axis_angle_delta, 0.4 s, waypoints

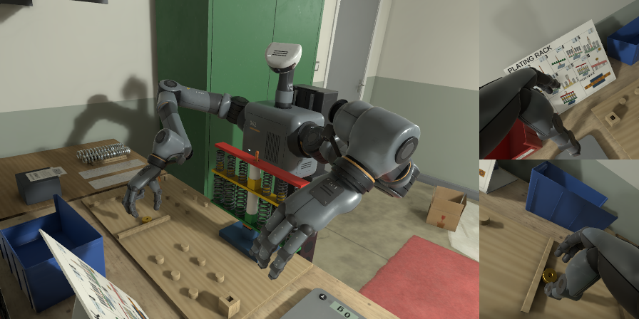R 588 -16 961, 0 17 -99, 100 0 0, 52, tips 17 13 124, 27 81 125, 6 81 125, -13 40 66. L 560 532 1174, 0 -26 -97, -100 1 0, 96, tips 17 13 122, 29 -106 123, 6 -107 125, -18 -107 121. Camera 898 808 1486, -59 -72 -38, -79 61 6

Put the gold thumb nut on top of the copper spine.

right position: 0.0 0.1 -0.7; rotation: -0.44 -0.30 -0.85 0.1; gripper: 4.6; thumb: 0.0 0.5 0.0; index: 0.0 -0.5 0.0; middle: 0.0 -0.6 -0.1; ring: 0.0 0.0 -0.1
left position: 0.0 0.0 0.0
